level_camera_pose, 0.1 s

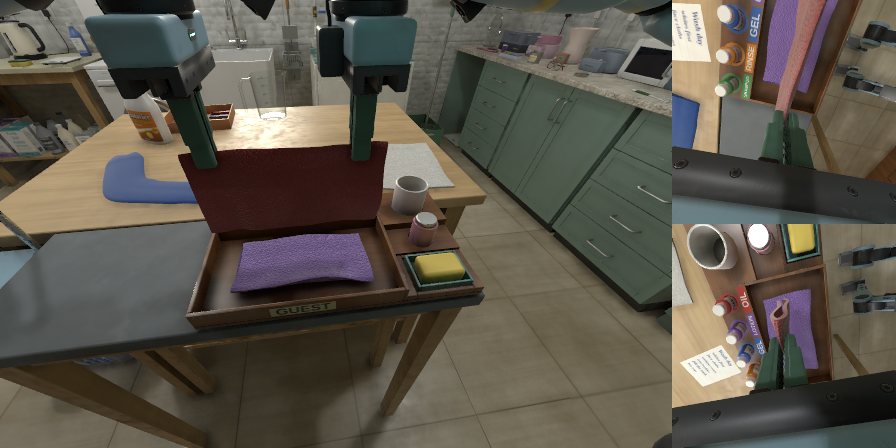R 28 132 283, 0 100 1, 15 1 -99, 4. L -145 130 261, 0 100 1, 15 1 -99, 4. Base. Head -9 42. Camera 339, 0 67 74, 100 0 0
R507533321500600501515501401004 L464532315500600501515501401004 B500500500 E500500

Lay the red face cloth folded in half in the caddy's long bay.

R507535325499600503514503401000 L463534320499600502514502401000
